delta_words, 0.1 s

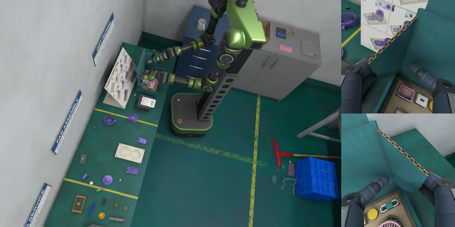R 46 1698 1349, -64 64 43, 56 0 83, 33, tips 0 -24 146, 12 23 147, -12 28 147. L -6 1697 1111, -76 64 -13, -16 0 99, 33, tips 0 25 146, 12 -24 147, -12 -28 147. Base. Camera 2666, 13 89 43, 99 -14 0

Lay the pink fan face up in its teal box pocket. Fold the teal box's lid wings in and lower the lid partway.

R right 8 near 5 ccw 3 close 8t500506500i500494500m500499499 L right 10 away 3 cw 4 close 8t500495500i500505500m500501500 B500500500
